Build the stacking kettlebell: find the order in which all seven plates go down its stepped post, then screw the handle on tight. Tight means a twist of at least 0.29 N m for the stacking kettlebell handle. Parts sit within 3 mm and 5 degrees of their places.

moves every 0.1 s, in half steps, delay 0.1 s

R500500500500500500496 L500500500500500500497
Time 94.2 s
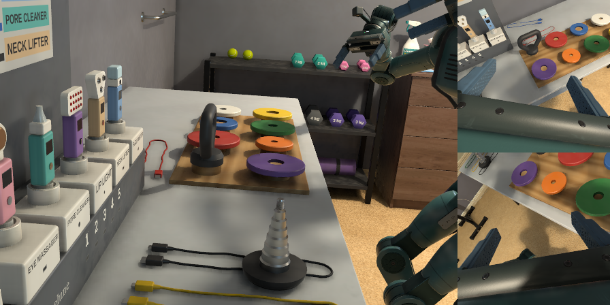C518 R590549619450560438434521573110e641562707 L586513511419548535554534577110e650550457

R494502502500502500500 L497512497
R486506508500504500489 L492532492502498499491
R474510516503508501500 L482558484
R464512522503512501490 L470580476501496497494
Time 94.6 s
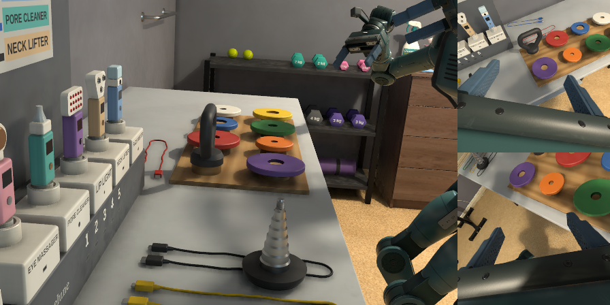C518 R588550620449561439436520574096e642563707 L584518510419548535553534577100e651553457

R455514528503516501500 L460594474503494497500
R454516529503516501490 L457598477503494497493
R451516528504516500500 L456600484503494497500e549552529
R451516528504516500489 L455602491503494497493e548538525
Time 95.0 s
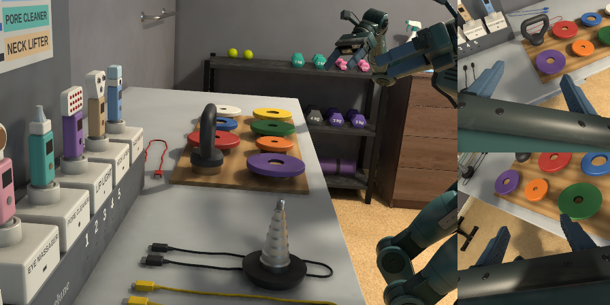C518 R579553626443562446444518581078e643563707 L576537505419549533552531580087e659567463

R452514525503516503500 L456600504504494498500
R452516525503516503489 L456598519504494498491
R450514526503516501500 L456594534503494497500
R448514527503516501489 L455588548505494496490
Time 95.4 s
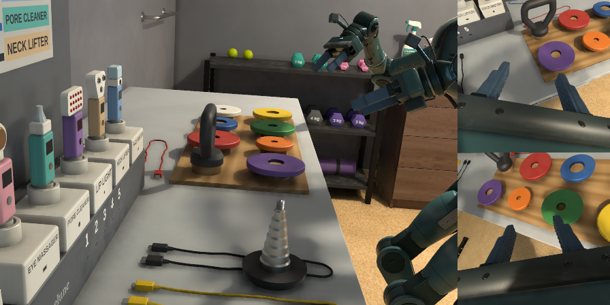C518 R569556631436562455453515587058e641564706 L567558508419550531549528583071e667574467

R449514524504518500500 L457576562505492496500
R449514524504518500489 L458564575505492496488
R449514522503516503500 L461548586505492496500
R450514521503516503489 L464532594507490495485
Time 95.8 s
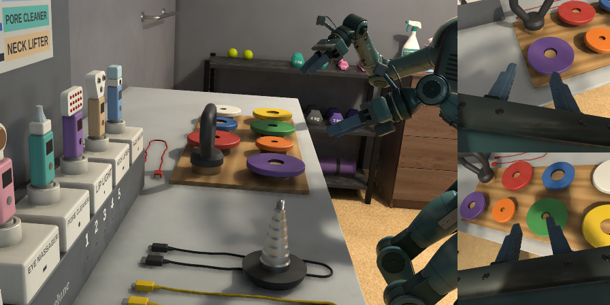C518 R558559636431564465464513592038e638564704 L558573521419551529545524586050e661575467

R450516521503516501500 L467514599507490495500
R450514520503516501500 L468498599507490495500e380540554
R451514519503516503490 L468486597507488495488
R451516517505518502500 L462478599507488495500
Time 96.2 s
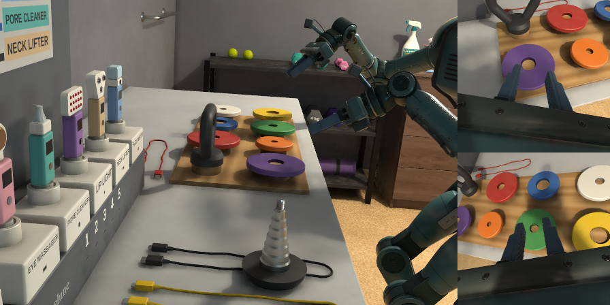C518 R548562641427563474475510596023e635565701 L551576542419553525540518590033e640580473

R449518518504518500490 L452476595507490495486
R450518515503516501500 L440478589506492493500
R450516515503516503492 L434478585506492493490
R450518515503516503500 L430478585505492496500e414478587
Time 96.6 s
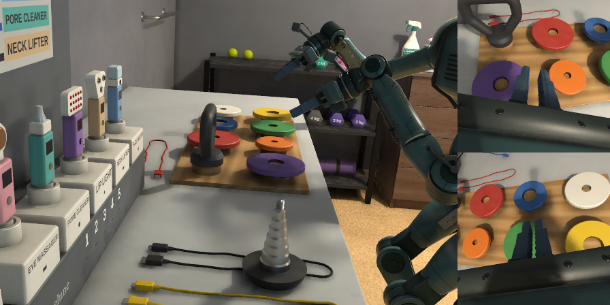C518 R537566644424563485486507599002e630566696 L540571562420556522534513593010e616587495

R452520514503516501500 L431484582505492496494e421458565
R451520512503516501500 L427488584507492497500e424444557
R450522511504516500500 L427494584507490497500e433442557
R450522511505516502500 L426500582507490495500e443444564
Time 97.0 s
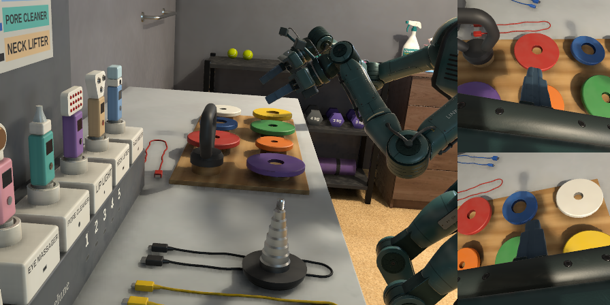C518 R527570647423563495498505600000e625566691 L526567580420558519529509595000e599580511

R452524510503516503500 L428510581507492495500e454450565
R452524510503516501500 L430522580507492495500e464456568
R453524507503516501500 L433536577507492495500e473460568
R455524506503514501500 L437548571507492495500e480466570
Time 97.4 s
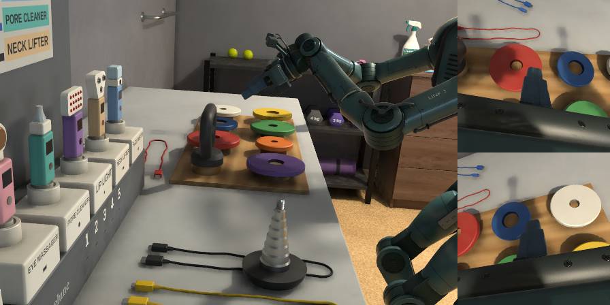C518 R517575649422563506509502600000e620566684 L512570597421560515523505597000e588569525

R463524505503512501500e479488476 L447550560507492497500e489474561
R471518504503510501500e484482487 L462544543506494498500e494482546
R482510503e489486494 L478530525e496486526
R492504501501504502500e497496497 L491518508
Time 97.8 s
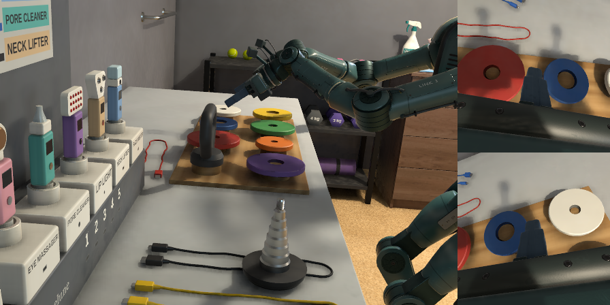C518 R509580650423562514517500598000e615564679 L502579609422561513518502598000e585562539

hold
R501500497500500500500 L499502498502500499500
hold
hold
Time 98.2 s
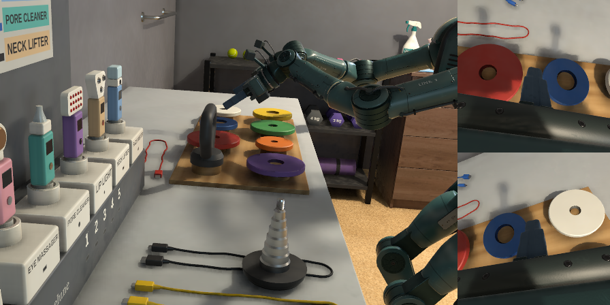C518 R509580650423562514518500598000e615563679 L501580610422561514518501598000e585561540

R493512499e498494501 L493512503e498494501
R484528498e493486499 L486524508e496486506
R473546498e489482494 L476538515e496476515
R468554496e487490484 L473544518503500501500e495476524
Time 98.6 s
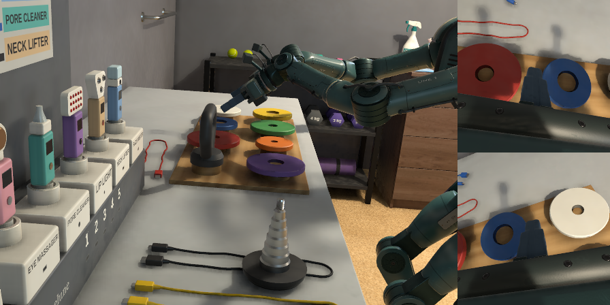C518 R507584650423562515518500598000e614562679 L499583611422561514518500598000e585560541

R472550497e489500479 L477538517e498480525
R479536496e490498482 L481528512e500484524
R490518498 L490514507e499490513
hold
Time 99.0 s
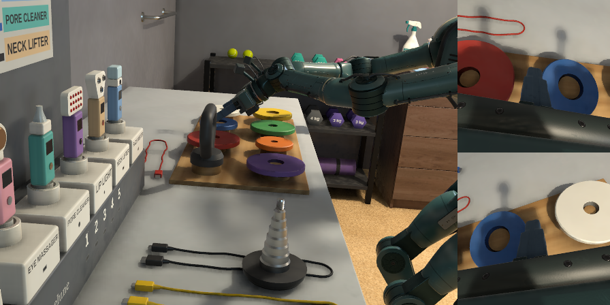C518 R501593650423562514518500598000e612561675 L494590614422561514518500598000e584556546

hold
hold
R496512500 L496512502
R491524499 L495526504e502494510
R490534498e495500489 L494536507e503490516
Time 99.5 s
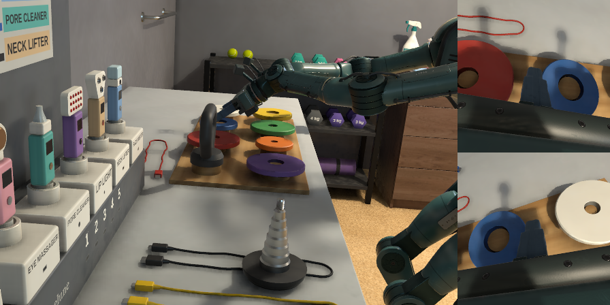C518 R501594650422562514518500598000e611561674 L494591614422561514518499598000e584555547

R494532496501498502500e495496493 L497532508e501492517
R496524491e497498493 L501524513500502500500e503496516
R497512482498498501500 L503510518501504502500e501494513
R497502473496496502500 L508500525503504501500e500490511
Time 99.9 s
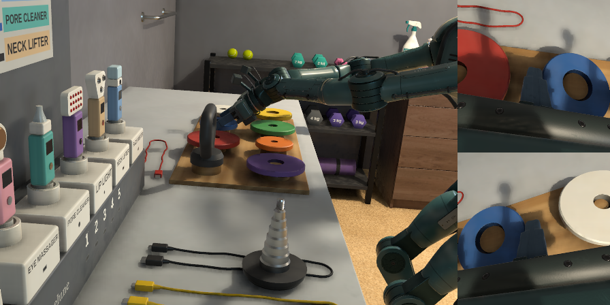C518 R500600649422561514517500598000e611561672 L493598616422561515518500598000e584554550

R498494466496494502500 L512494532504506500500
R499486463496492502500 L512488534
R499476463 L513476536506508499500
R504452463 L516452532
